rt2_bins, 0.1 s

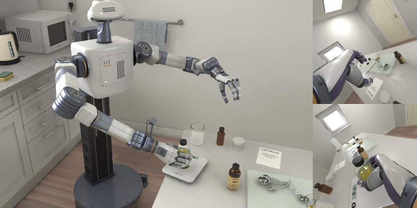R 637 18 95, 15 89 -42, 99 -17 0, 46, tips 16 15 124, 21 74 125, 4 78 125, -12 80 122, -27 73 109. L 634 313 269, 55 -14 -82, -79 21 -57, 60, tips 15 -9 124, 23 -84 125, 6 -85 125, -10 -40 66, -22 -39 60. Base. Camera 1339 -783 844, -67 60 -44, 66 75 2

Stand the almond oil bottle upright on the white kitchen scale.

0 128 128 126 128 128 128 174 128 128 128 128 128 128 128 128 128 128 128 128 128 128 128 128 128 128 128 128 128 94 128 128 128 128 128 128 128 128 128 128 128 128 128 128 128 128 128 128
